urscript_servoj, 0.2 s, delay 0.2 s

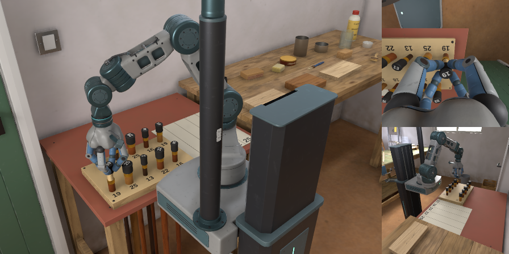R joints 40 -112 20 104 0 55 27, 309 255 126, 0 1 -100, 72 69 1, 22, tips 0 -17 157, 20 0 157, 0 24 157, -21 0 157. Torso joints 573. Base. Camera -580 645 827, 66 -54 -51, -64 -77 -2
servoj([0.7004, -1.9472, 0.3499, 1.8192, 0.0042, 0.9654, 0.4792])
rq_move(220)
set_thumb([0.000, -0.017, 0.157])
set_index([0.020, 0.000, 0.157])
set_middle([0.000, 0.024, 0.157])
set_ring([-0.021, 0.000, 0.157])
set_torso([0.573])
set_base([0.000, 0.000, 0.0000])

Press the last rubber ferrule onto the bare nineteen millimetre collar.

servoj([0.7021, -1.9500, 0.3896, 1.8448, 0.0036, 0.9000, 0.4803])
rq_move(245)
set_thumb([0.000, -0.002, 0.150])
set_index([-0.003, 0.002, 0.144])
set_middle([-0.001, -0.001, 0.143])
set_ring([-0.001, 0.002, 0.146])
set_base([0.000, 0.000, -0.0001])
